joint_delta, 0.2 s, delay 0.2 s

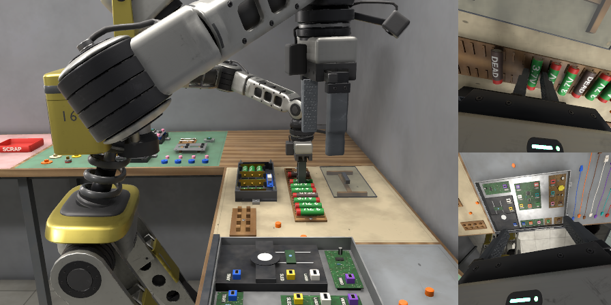R joints 141 81 -111 108 -72 115 -150, 330 -399 315, 0 0 -100, 0 -100 0, 110. L joints 79 48 -97 96 81 -76 42, 454 228 24, 0 0 -100, -13 -99 0, 25. Torso joints 374. Base. Camera 177 -937 449, 6 96 -27, 100 -7 -3

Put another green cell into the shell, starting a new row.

L505502503504503494500475 B500500500
